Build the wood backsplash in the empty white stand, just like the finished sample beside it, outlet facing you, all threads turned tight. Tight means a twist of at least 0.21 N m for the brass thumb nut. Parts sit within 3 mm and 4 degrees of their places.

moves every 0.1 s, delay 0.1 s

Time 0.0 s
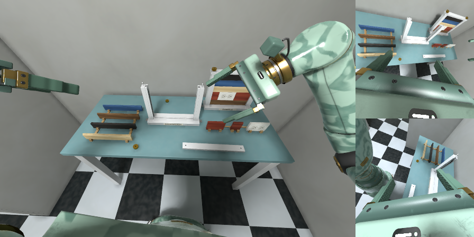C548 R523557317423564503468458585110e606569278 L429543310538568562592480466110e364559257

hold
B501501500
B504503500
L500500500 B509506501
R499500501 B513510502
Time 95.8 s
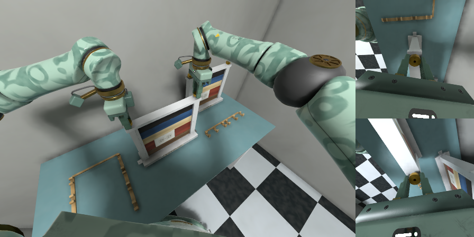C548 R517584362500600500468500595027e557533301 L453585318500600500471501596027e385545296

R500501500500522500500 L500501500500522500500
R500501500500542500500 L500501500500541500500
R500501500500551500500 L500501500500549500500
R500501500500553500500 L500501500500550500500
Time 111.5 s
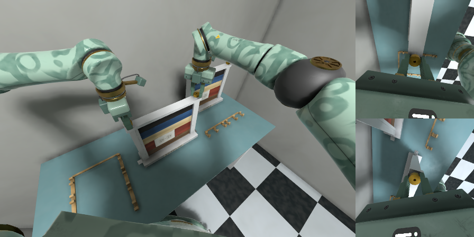C548 R517585362500600500581501441027e558535302 L453586317500600500527500404027e385531294

R500500499500552500500 L500499501500552500500
R500500499499551500500 L500499501500552500500
R500500499499552500500 L500499501500552500500
R500500500500551500500 L500499501500551500500
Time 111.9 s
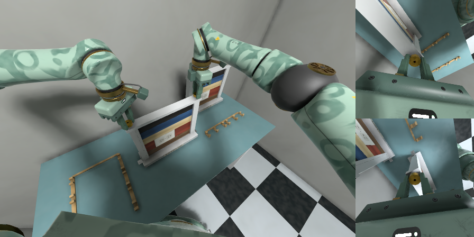C548 R517585362500600500515500401027e558536302 L453586317500600500450500413027e385528294

R500500500500552500500 L500499501500552500500e500491498
R500500500500552500500 L500499501500552500500
R500500500500552500500 L500499501500552500500
R500500500500552500500 L500499501500552500500
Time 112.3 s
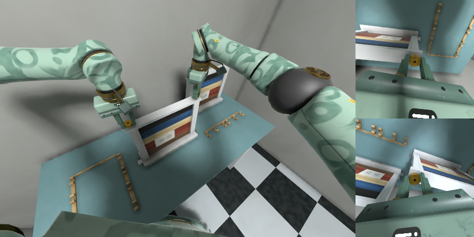C548 R517586362500600500448500414027e558538302 L453586318500600500406500465027e385526294

R500500500500552500500 L500499501500552500500
R500500500500548500500 L500499501500548500500
R500500500500530500500 L500499501500530500500
hold
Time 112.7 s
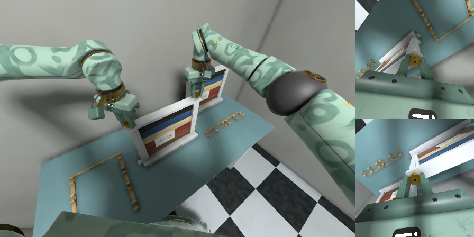C548 R517586362500600500404500470027e557540302 L453586318500600499407501537027e385523293

hold
hold
R500500500500478500521 L500499501501478500521
R500500500500456500500 L500499501500456500500
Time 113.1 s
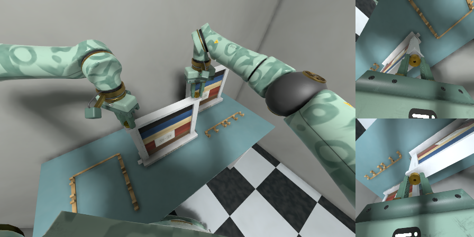C548 R517586362500600500405500470028e557540302 L453586318501600499407501536027e385523293

R500499500500449500500 L500499500500448500500
R500499499500449500500 L500500499500448500500
R501499499500449500500e502499500 L500500499500449500500
R501499499500449500500 L500500499500449500500e500504501
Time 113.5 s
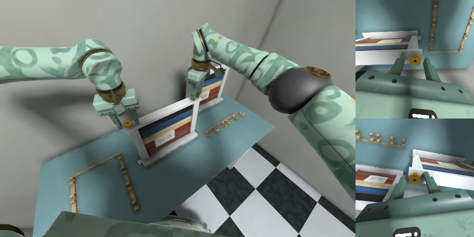C548 R517585362500600500462500408048e558538302 L453586318500600500412500452048e385526294

R500500500500449500500 L500499500500449500500
R500499500500448500500 L500499499500448500500
R500499499500449500500 L500500499500448499500
R500499499500449500500 L500500500500449499500
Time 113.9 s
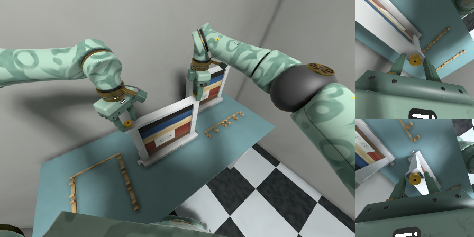C548 R517586362500600500530500405048e558536302 L453586318500600500464500407048e385528294

R500499500500449500500 L500500499500450500500
R500500500500449500500 L500499499500449500500
R500500499500449500500 L500500499500449500500e501503501
R500499499500449500500 L500500499500449500500
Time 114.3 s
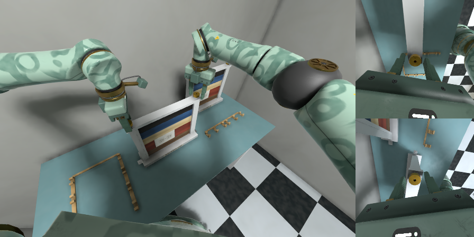C548 R517586362500600500593500462048e558534302 L453586318500600500549499413048e384531294

R500499500500449501500 L501499499500449500500
R500499500500449501500 L500499500500449500500
R500499499500449500500 L500500500500449500500
R500500499500449500500 L500500499500449500500
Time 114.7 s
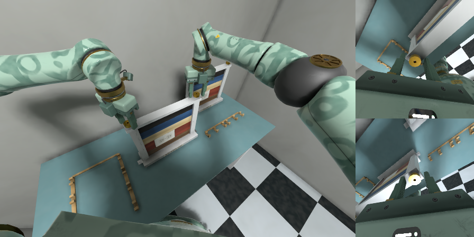C548 R517585362500600500592500539048e557532301 L453586318500600500596499473048e384534294

R500500499500449500500 L500500499500449500500
R500499500500449500500 L500500499500449500500
R500499500500449500500 L500500500500449500500
R500500499500449501500 L500500499500449500500
